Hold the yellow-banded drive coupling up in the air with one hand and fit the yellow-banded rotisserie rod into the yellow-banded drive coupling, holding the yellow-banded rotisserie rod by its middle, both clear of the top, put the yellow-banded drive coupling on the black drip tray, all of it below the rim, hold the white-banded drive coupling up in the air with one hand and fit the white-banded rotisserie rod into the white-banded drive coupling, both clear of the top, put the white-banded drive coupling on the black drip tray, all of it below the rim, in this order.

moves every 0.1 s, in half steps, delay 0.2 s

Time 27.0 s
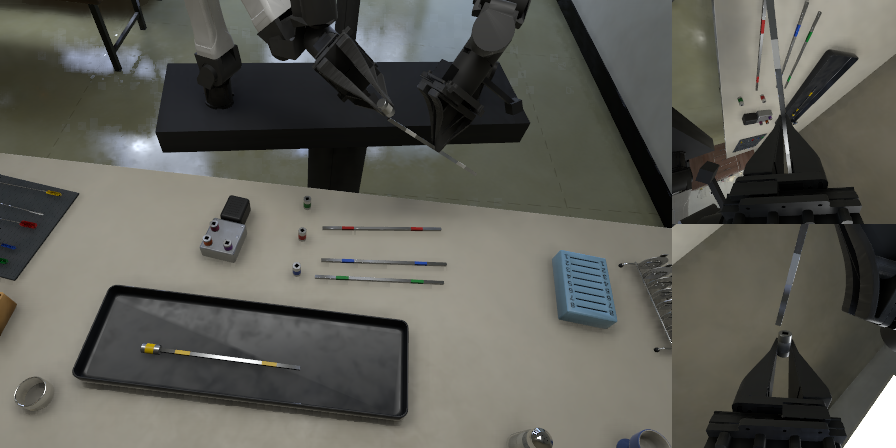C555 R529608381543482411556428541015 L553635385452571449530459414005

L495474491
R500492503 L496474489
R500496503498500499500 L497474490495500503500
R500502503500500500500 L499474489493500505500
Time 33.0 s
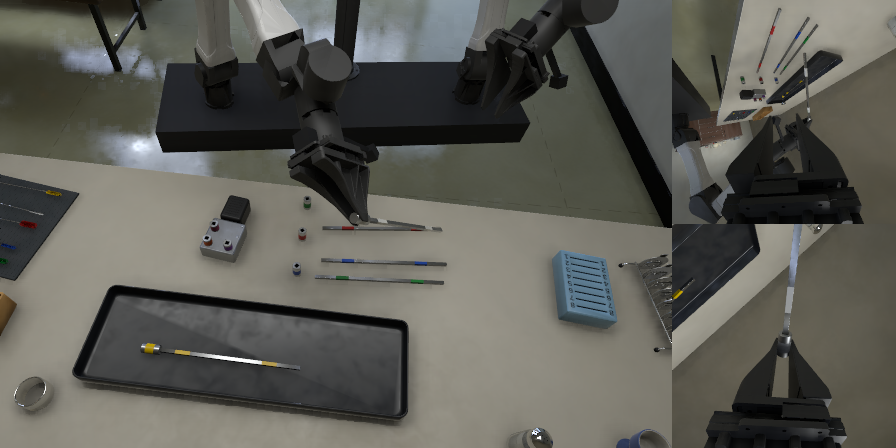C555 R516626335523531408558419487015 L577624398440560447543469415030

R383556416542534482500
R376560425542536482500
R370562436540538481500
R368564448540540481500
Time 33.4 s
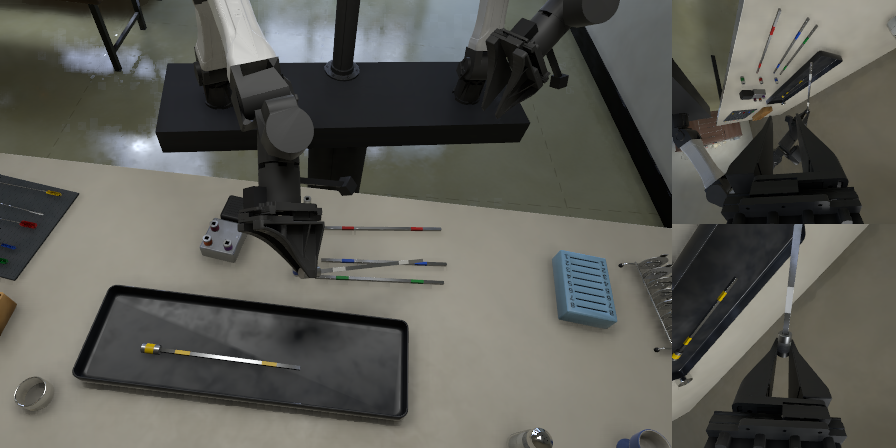C555 R497638319509555417547424455015 L578624398440560447544469415030

R367564459542540479500
R364564472542542479500
R363564484541544476500
R360564497540548475500
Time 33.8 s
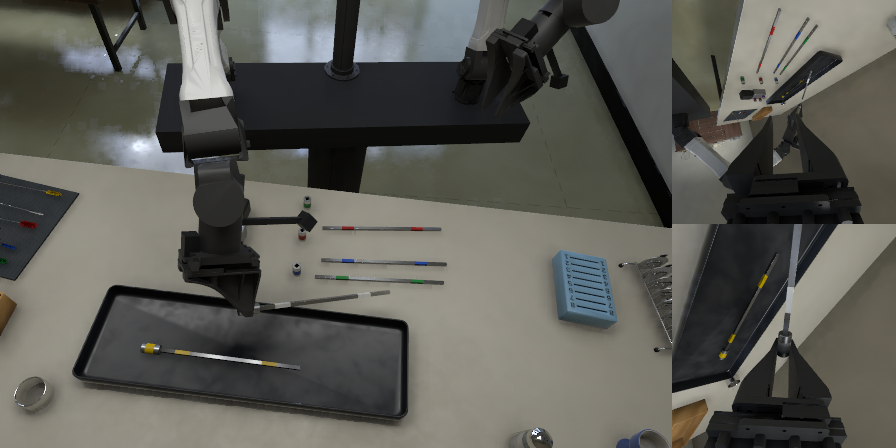C555 R475652311498575434527437427015 L578624398440560447544469415030

R364562508540548475500
R379554515536544477500
R398542517529538479500
R425528515521530483500
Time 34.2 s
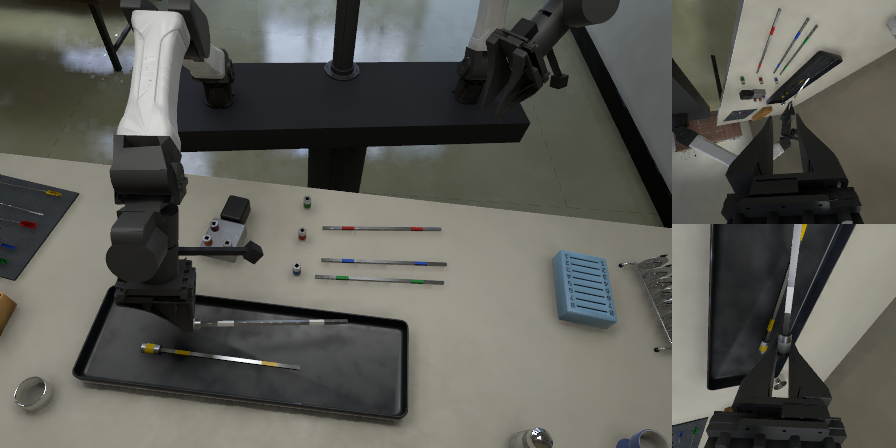C555 R451665312494590457499457410015 L578624398440560447544469415030

R450514509513520487500
R473504502505512491500
hold
hold
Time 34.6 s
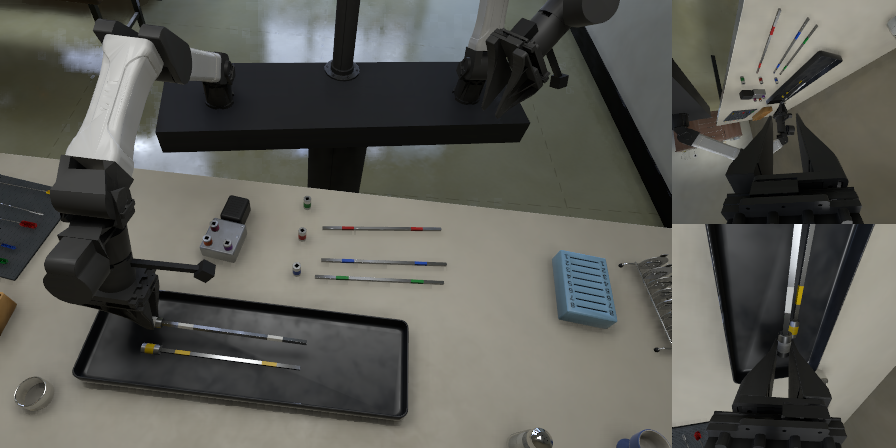C555 R436672316495596474479474406015 L578624398440560447544469415030

hold
R511514493498498496500
R518534494499494494500
R518548494
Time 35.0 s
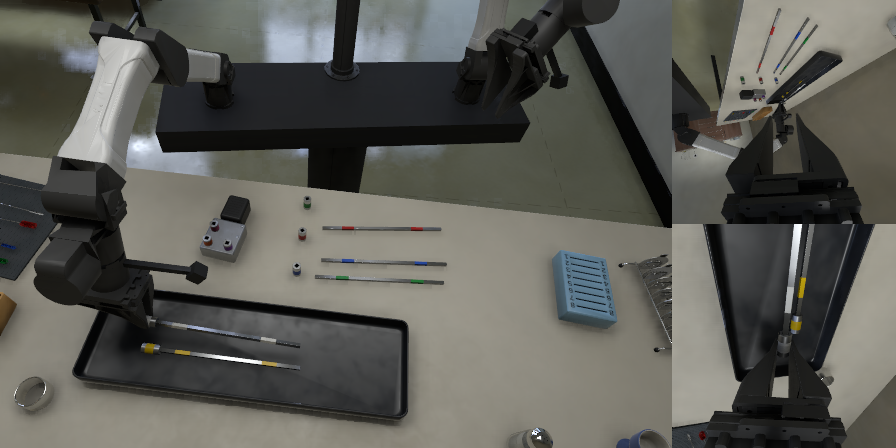C555 R434673316495597475476475406015 L578624398440560447544469415030

R517548495
R512540494498496496500
R511530493
R511520493
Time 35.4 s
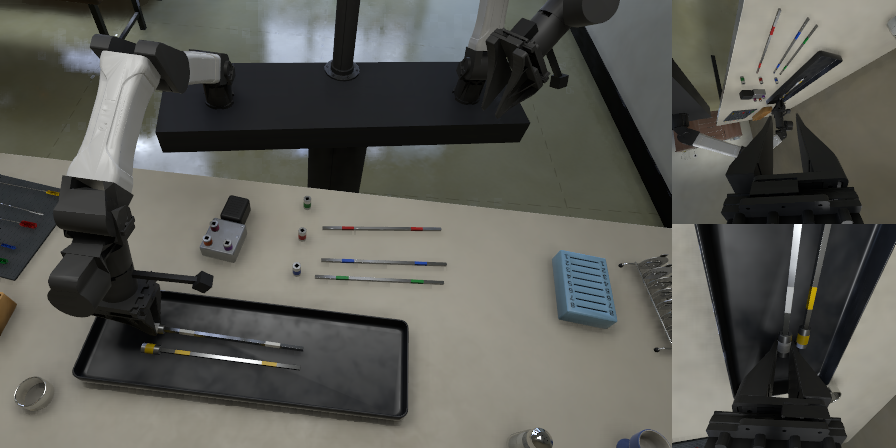C555 R436681316497597476478476405015 L578624398440560447544469415030

R507514495
R506514499
R509514502
hold
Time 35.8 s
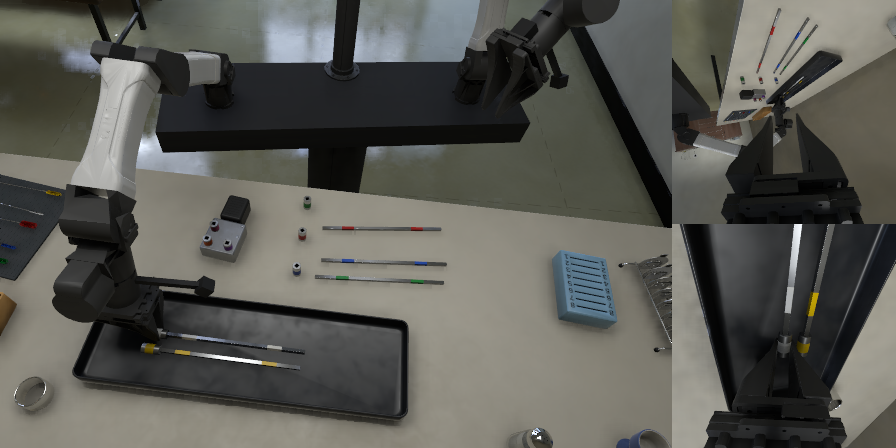C555 R436683315498597474478474406015 L578624398440560447544469415030

hold
R506514505501498498511
hold
hold
hold
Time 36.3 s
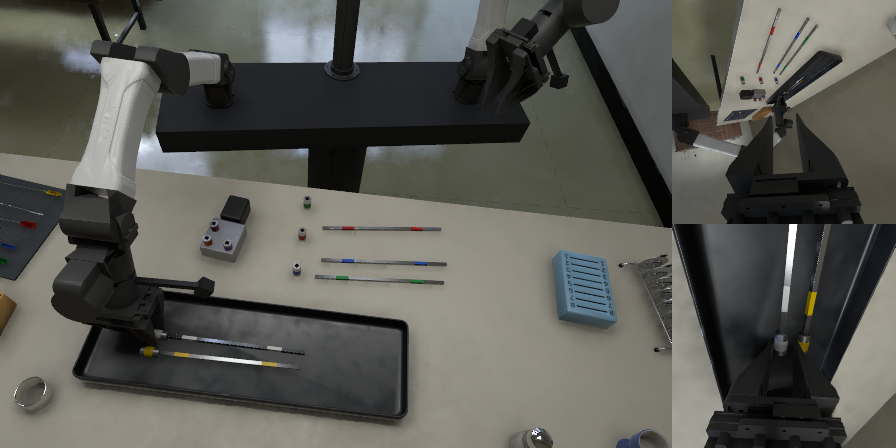C555 R436683314498596472479472406026 L578624398440560447544469415030

R509510512
R507496511
R505478514504498498500
R499458514504500498500
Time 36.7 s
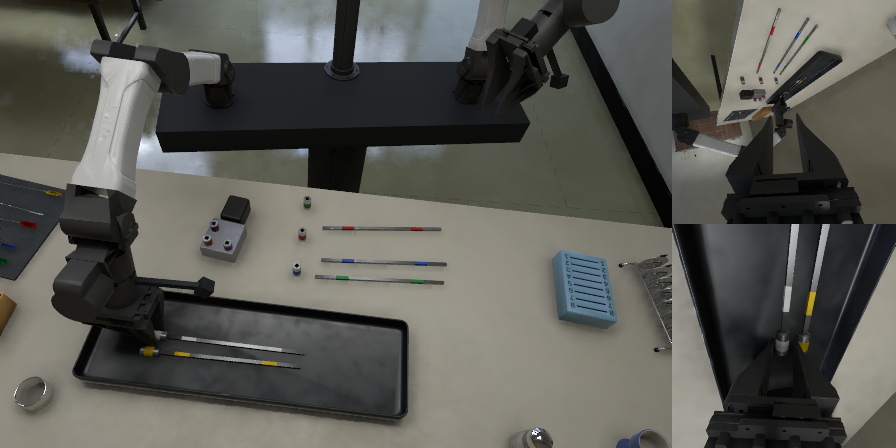C555 R436683314498596472479472406026 L578624398440560447544469415030

R494436518
R486416527
R471402543
R456398562
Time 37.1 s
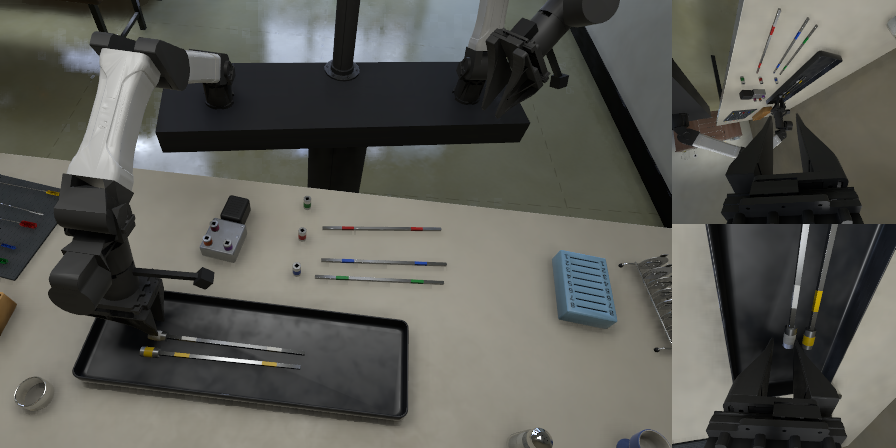C555 R436678318498597476478476405026 L578624398440560447544469415030

R447404583
R443412598
R451426601
R462436597500498500500
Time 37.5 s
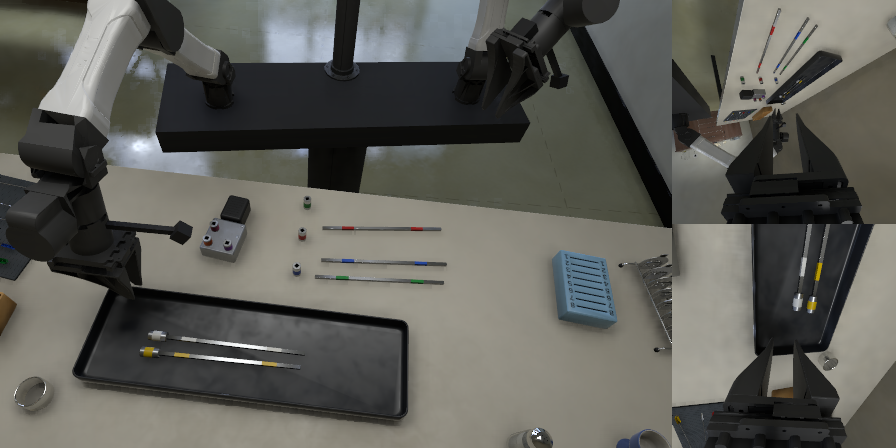C555 R428661328498596473478474406026 L578624398440560447544469415030

R475450580
R482464562
R489478540
hold
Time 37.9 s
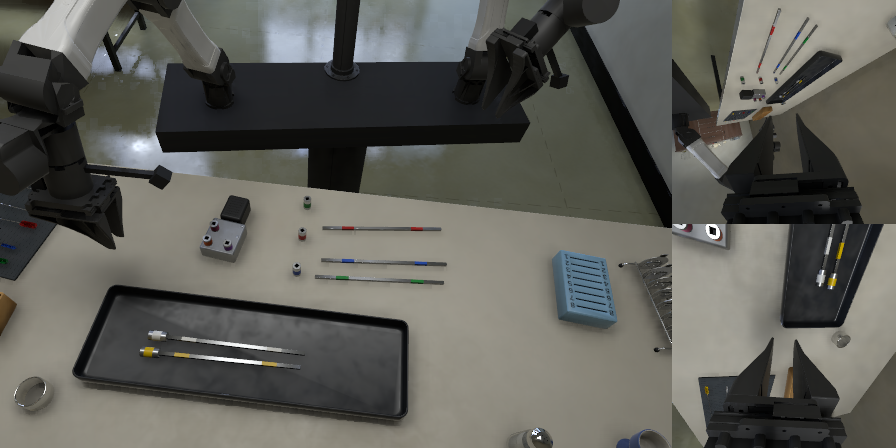C555 R422651343498596474479474406026 L578624398440560447544469415030

hold
R501496506
hold
hold
R501498506
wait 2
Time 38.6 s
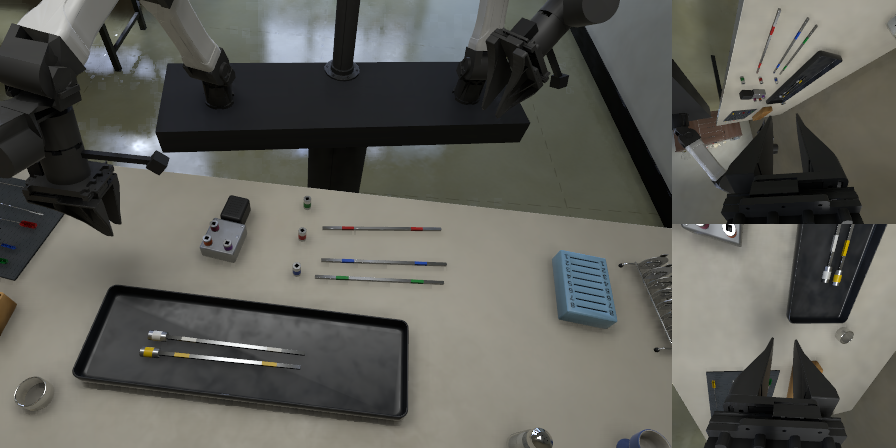C555 R421649346498596474479474406026 L578624398440560447544469415030

hold
hold
hold
hold
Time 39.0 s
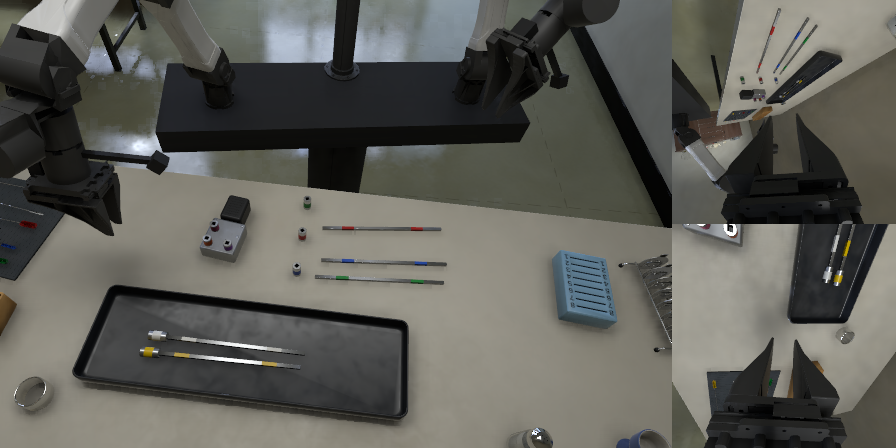C555 R421649346498596474479474406026 L578624398440560447544469415030

hold
hold
hold
hold
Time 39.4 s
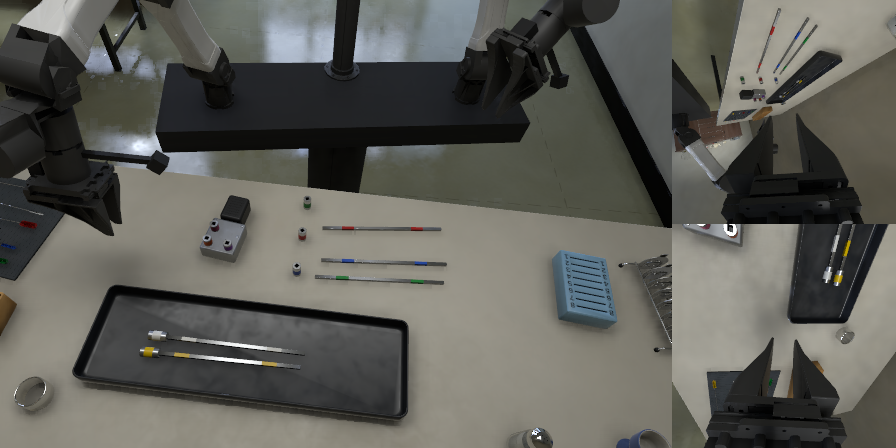C555 R421649346498596474479474406026 L578624398440560447544469415030

done
